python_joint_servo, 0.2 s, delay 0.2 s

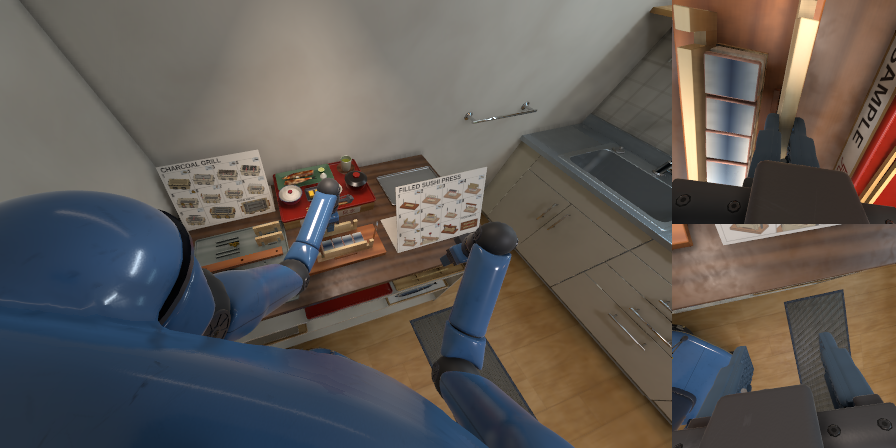R joints -4 16 113 0 -112 -37, 550 -179 1070, 30 2 -95, 63 -76 18, 64. L joints 6 24 77 0 -101 125, 578 273 938, 0 1 -100, 75 66 0, 11. Torso joints 786. Base. Head 24 54. Camera 97 30 1703, 54 24 -81, 41 -91 0
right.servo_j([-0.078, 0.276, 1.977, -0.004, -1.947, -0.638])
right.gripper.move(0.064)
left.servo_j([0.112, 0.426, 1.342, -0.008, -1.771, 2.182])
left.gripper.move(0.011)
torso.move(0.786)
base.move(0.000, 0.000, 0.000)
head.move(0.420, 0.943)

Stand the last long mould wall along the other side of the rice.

right.servo_j([-0.079, 0.275, 1.978, -0.004, -1.947, -0.637])
left.servo_j([0.031, 0.454, 1.246, -0.002, -1.701, 2.263])
left.gripper.move(0.000)
